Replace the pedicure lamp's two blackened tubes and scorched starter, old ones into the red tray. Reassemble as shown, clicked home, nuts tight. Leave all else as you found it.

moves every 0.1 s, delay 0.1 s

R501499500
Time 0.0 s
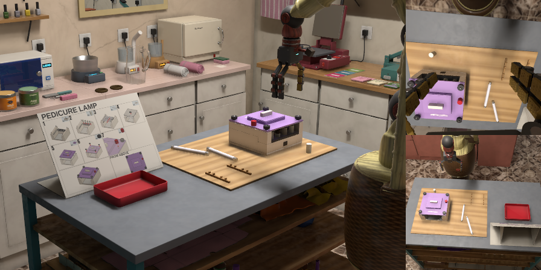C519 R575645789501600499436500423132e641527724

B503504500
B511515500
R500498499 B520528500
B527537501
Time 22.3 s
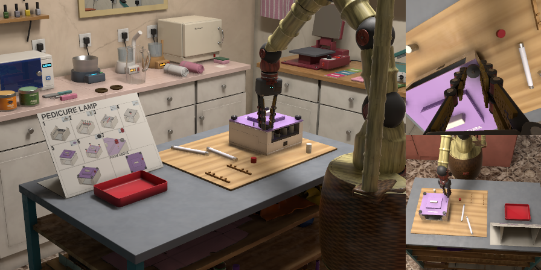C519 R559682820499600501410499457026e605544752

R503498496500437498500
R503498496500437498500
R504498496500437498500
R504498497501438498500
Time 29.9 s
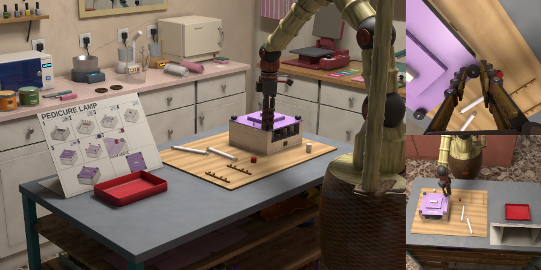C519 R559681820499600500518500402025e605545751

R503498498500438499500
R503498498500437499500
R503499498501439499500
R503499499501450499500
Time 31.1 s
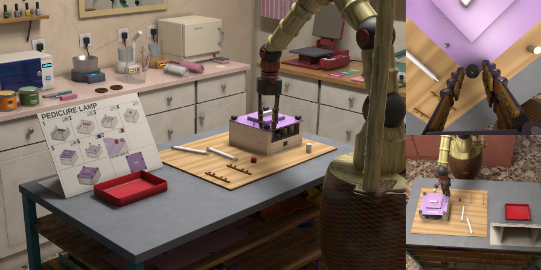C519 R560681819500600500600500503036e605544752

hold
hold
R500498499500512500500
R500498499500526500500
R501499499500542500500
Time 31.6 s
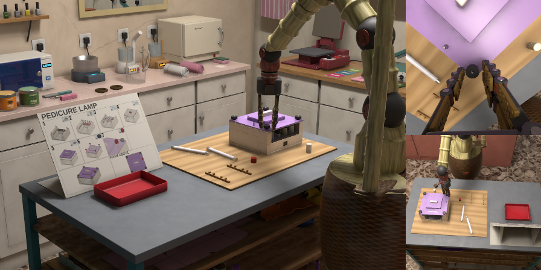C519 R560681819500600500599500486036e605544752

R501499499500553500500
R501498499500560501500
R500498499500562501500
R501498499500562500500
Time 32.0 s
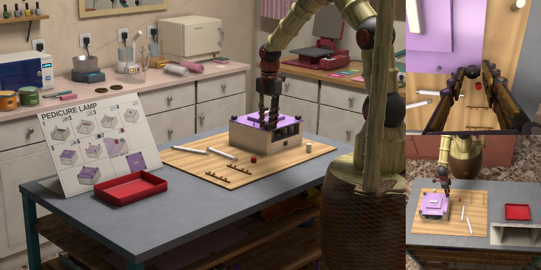C519 R560681819500600500559500420036e605544752

R501499499500561500500
R500498499500561500500
R500498499500562501500
R501498499500562501500
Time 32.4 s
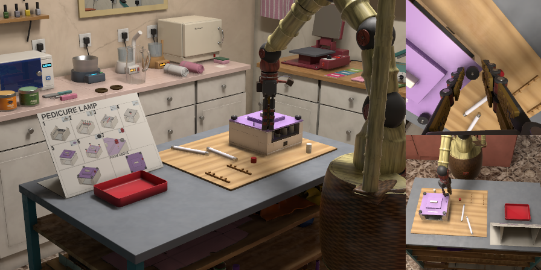C519 R560681819500600500477500403036e605544752

R501499499500561501500
R501499499499561501500
R500498499499562501500
R501498499499562500500
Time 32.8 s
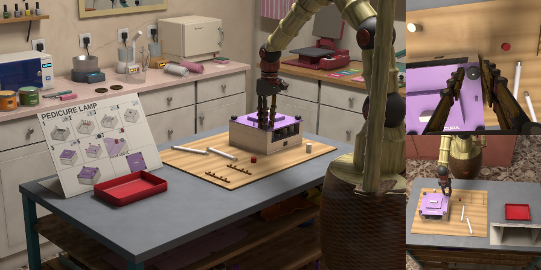C519 R560682819500600500411500454036e605544752

R501498499500561500500
R501499499500561500500
R500499499500562501500
R500498499500562501500
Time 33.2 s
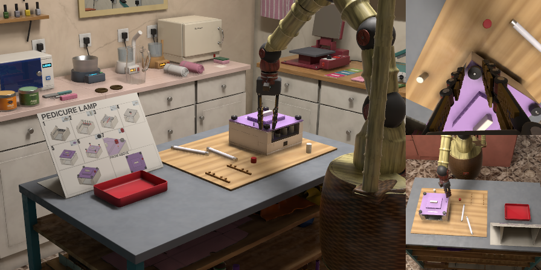C519 R560682819500600500404500528036e605544752

R501498499500561501500
R501498499500561501500
R501498499500562501500
R500498499500562500500
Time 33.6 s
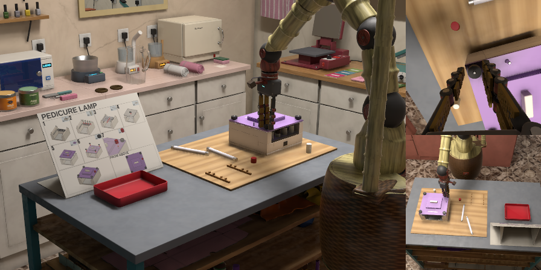C519 R560682819500600500459500591036e605544752

R500498499499559500500
R500499499500549501500
R501499499500537501483
R501498499500520500500
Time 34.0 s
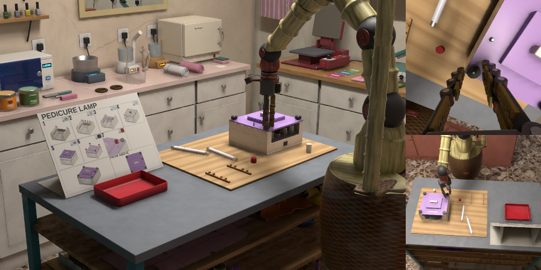C519 R560682819500600500533500594036e605545752

R501498499500507500500
R500498499
hold
hold
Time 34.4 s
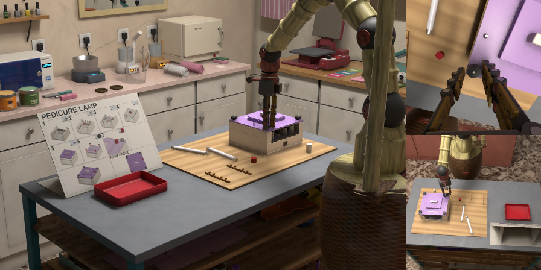C519 R560682819500600500544500590032e605545752

hold
hold
hold
hold
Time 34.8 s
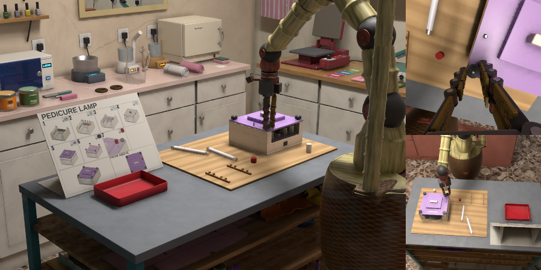C519 R560681820500600500544500590026e605544752

R501498499500498500500
R501498499500488500500
R501498498500475500500
R500498498501459500500
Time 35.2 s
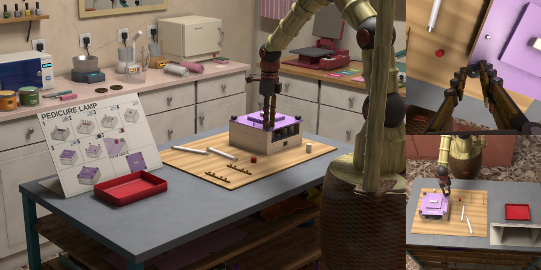C519 R560681820500600500534500594025e605545752

R500498498501447500500
R500498498501440499500
R500498498500438499500
R501498497500438499500
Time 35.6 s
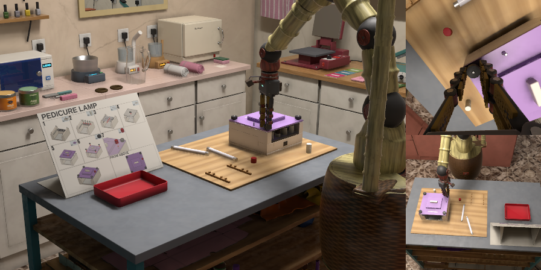C519 R560681820500600500452500588025e605545752

R501498497500438500500
R501498497500438499500
R501498497500438499500
R501498496500438499500
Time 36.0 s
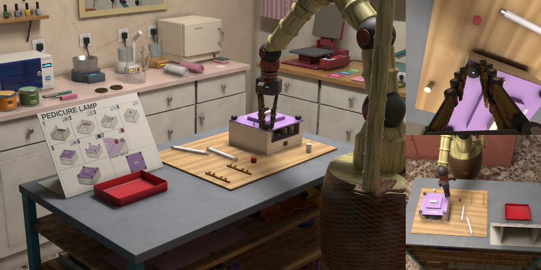C519 R560681820500600501405500530025e605544751

R502498496500438499500
R502498496500438499500
R502498496499438498504
R502498497500438498500
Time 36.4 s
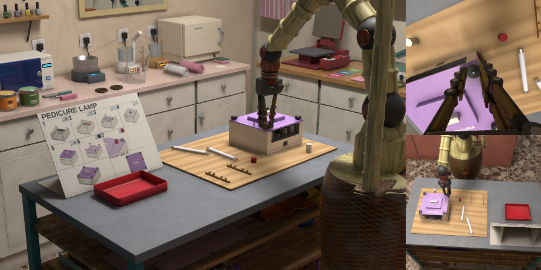C519 R560681820499600501415499447025e605544751

R502498497500438498500
R503498497500438498500
R503498497501438498500
R503498497501438499500
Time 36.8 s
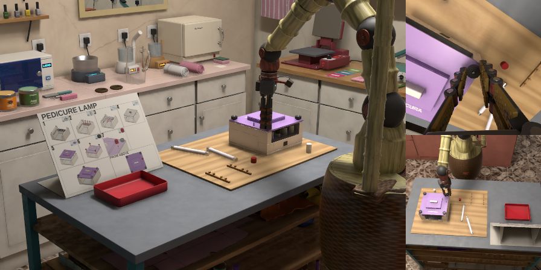C519 R559681820500600500485500401025e605545751

R503498497501438499500
R503499498500438499500
R503499498501438498500
R503499498501438499500
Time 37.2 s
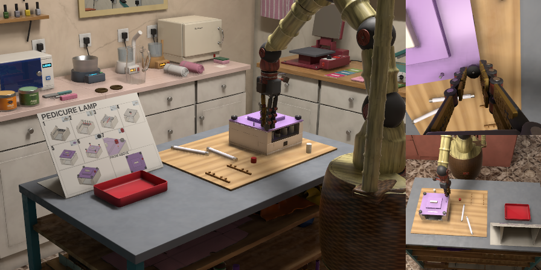C519 R559681820499600500566500425025e605544751

R503499498501439499500
R503499498500450499500
R503499499500463499510
R502499499500479499500
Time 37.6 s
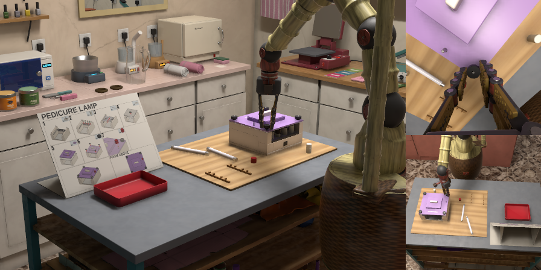C519 R560681820499600500600501491025e605544751

hold
Re495498505
hold
hold
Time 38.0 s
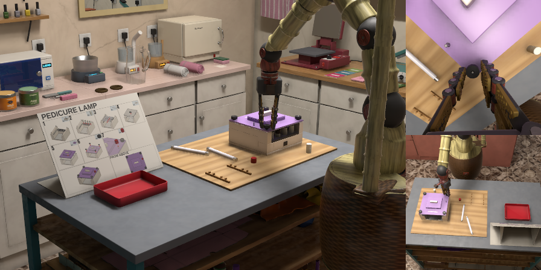C519 R560681819500600500600500503034e605544752

hold
hold
R501498499500512500500
R501498499500526500500
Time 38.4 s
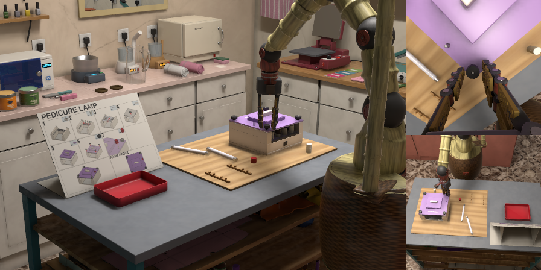C519 R560681820500600500600500502035e605544752

R501498499500543500500
R501498499500554500500
R501498499500560501500
R500499499500561501500
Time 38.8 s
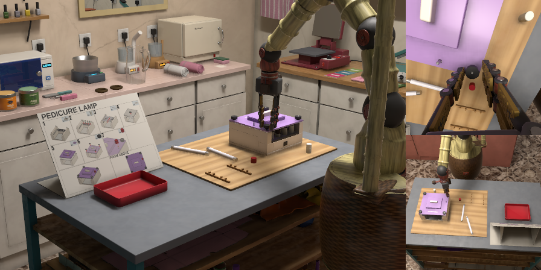C519 R560681820500600500582500443035e605544752

R501499499500562500500
R500498499500562500500
R500498499500562501500
R501498499500561501500
